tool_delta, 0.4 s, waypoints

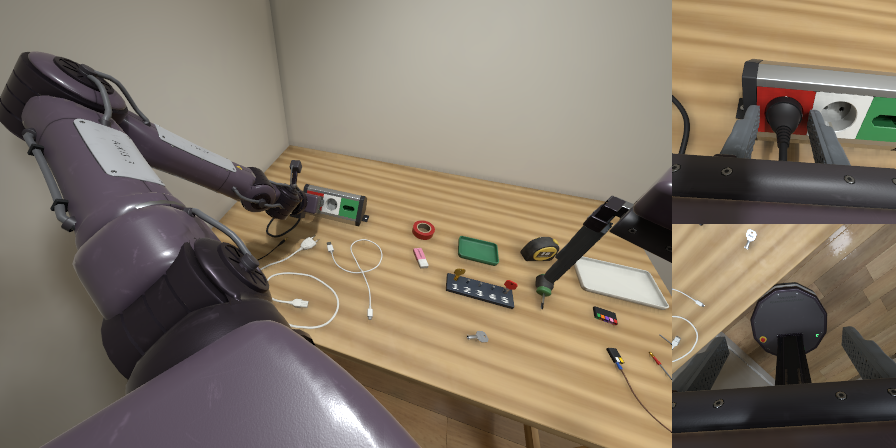R 259 223 110, 0 100 0, 59 0 -81, 110. L -72 524 624, 26 62 74, 95 0 -32, 46. Camera 585, 0 71 71, 100 0 0

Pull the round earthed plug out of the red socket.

R500499500 L500500506501500499500
